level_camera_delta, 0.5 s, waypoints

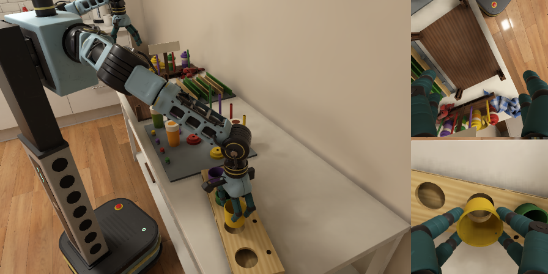R 54 593 536, 0 100 1, -42 -1 91, 42, tips 19 -28 130, 19 29 131, -19 30 131, -19 -29 131. L -409 360 1415, 0 100 5, -100 0 8, 112, tips 19 66 131, 19 -66 131, -19 -66 131, -19 66 131. Base. Camera 707, -3 55 83, 100 5 0

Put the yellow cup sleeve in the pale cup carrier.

R500505500499500500485t500514496i501477493m501476493r501522493 L500500500 B500500500
